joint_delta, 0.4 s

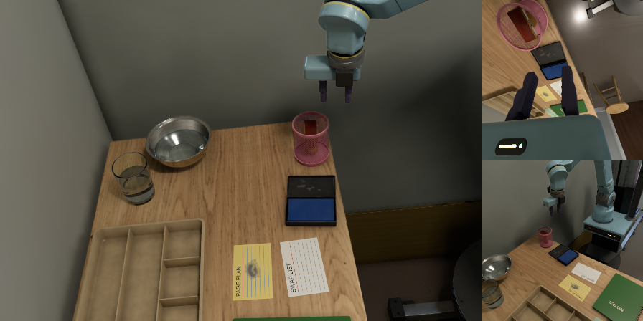R joints 7 18 -2 97 -23 76 -107, 523 -80 966, -1 -4 -100, -97 23 0, 36. Torso joints 377. Camera 684 770 1659, 5 -71 -70, -99 4 -12

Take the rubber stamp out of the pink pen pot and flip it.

R543600499442506439440500
